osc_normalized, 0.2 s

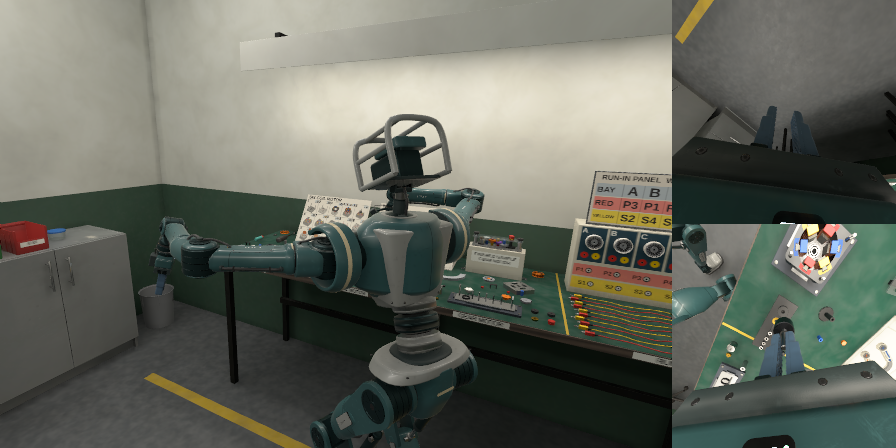R 397 -310 182, 1 1 -100, 96 -26 1, 7. L 494 578 130, 10 24 -96, -96 29 -3, 22. Base. Camera -711 696 611, 81 -53 -23, -54 -84 2

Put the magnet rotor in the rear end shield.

[0.142, 0.097, -0.004, 0.000, 0.000, 0.000, 1.00, 0.000, 0.000, 0.000, 0.000, 0.000, 0.000, 0.60, 0.000, 0.000, 0.000]
